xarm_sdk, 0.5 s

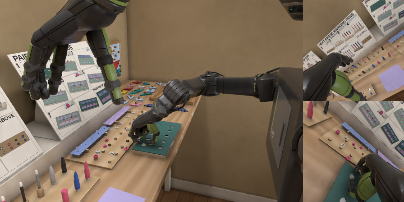R 476 -96 14, -1 0 -100, 100 2 -1, 7, tips 18 31 106, 18 62 108, 6 45 64, -10 42 57, -21 41 52. L 424 285 327, 0 0 -100, -100 0 0, 96, tips 15 12 123, 21 -106 124, 4 -106 125, -13 -107 122, -28 -104 102. Base. Camera 214 566 435, 31 -89 -34, -94 -33 0
right.set_servo_cartesian([475.7, -96.3, 14.4, -179.6, 0.3, 91.4])
right.set_gripper_position(66)
right.move_thumb(17.7, 30.8, 106.5)
right.move_index(17.9, 62.0, 107.6)
right.move_middle(6.5, 44.6, 64.1)
right.move_ring(-10.1, 42.0, 57.5)
right.move_little(-21.5, 40.9, 52.1)
left.set_servo_cartesian([423.8, 285.3, 326.6, 179.9, -0.1, -90.0])
left.set_gripper_position(850)
left.move_thumb(15.0, 12.0, 123.1)
left.move_index(21.1, -105.6, 124.2)
left.move_middle(4.0, -106.2, 125.3)
left.move_ring(-12.6, -106.9, 121.5)
left.move_little(-28.1, -104.4, 102.2)
base.move(0.0, 0.0, 0.0)

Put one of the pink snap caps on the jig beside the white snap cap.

right.set_servo_cartesian([476.6, -95.5, 28.1, -179.6, 0.2, 91.4])
right.set_gripper_position(68)
right.move_thumb(17.6, 30.8, 106.5)
right.move_index(17.9, 63.6, 108.4)
right.move_middle(6.5, 43.2, 72.6)
right.move_ring(-10.0, 41.2, 63.4)
right.move_little(-21.6, 39.7, 57.4)
left.set_servo_cartesian([423.7, 285.4, 326.6, 179.9, -0.1, -90.0])
base.move(0.0, -0.1, 0.0)
